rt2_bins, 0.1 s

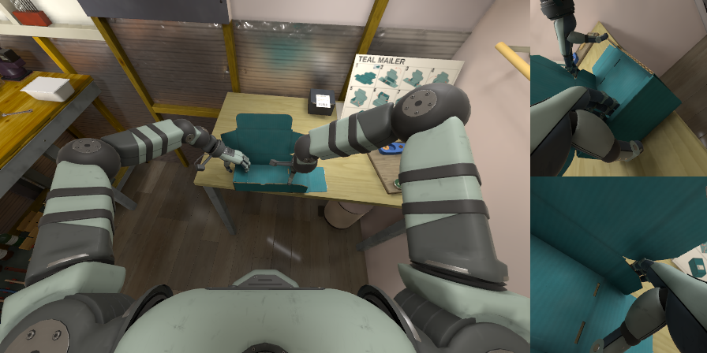R 528 -104 916, -4 12 -99, 95 -30 -8, 81, tips 12 -32 88, 18 110 90, 3 111 91, -11 111 88. L 539 109 901, -1 -5 -100, -1 100 -5, 47, tips 13 -12 105, 17 -72 105, 3 -71 106, -10 -67 102. Base. Head 0 58. Camera 122 1 1523, 53 0 -85, 0 -100 0

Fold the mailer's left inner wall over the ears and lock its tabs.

0 128 128 128 128 128 128 0 128 128 128 128 128 128 128 128 128 128 128 128 128 126 127 128 128 128 117 128 127 128 128 128 128 127 128 128 128 128 128 128 128 128 128 128
